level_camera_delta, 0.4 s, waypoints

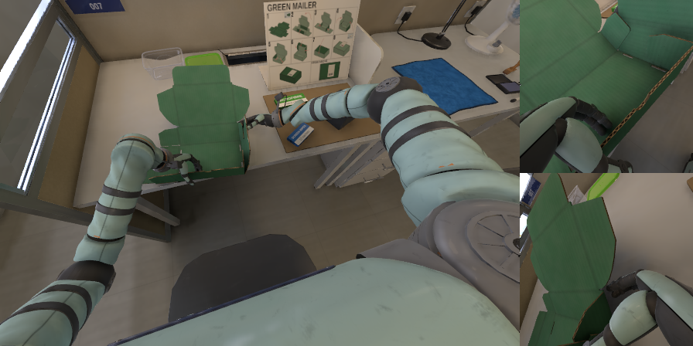R -37 498 445, -87 8 -48, -33 61 72, 81, tips 13 -12 103, 18 89 104, 3 90 105. L -188 529 252, 33 88 -33, -11 -31 -94, 46, tips 13 -8 104, 18 -67 105, 4 -65 103. Base. Head -16 53. Camera 553, 4 89 45, 100 -5 0

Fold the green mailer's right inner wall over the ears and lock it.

R490493466505507506500t501502501i500500500m500500500 L500506498498500500501t500498500i500501500m499496502 B500500500
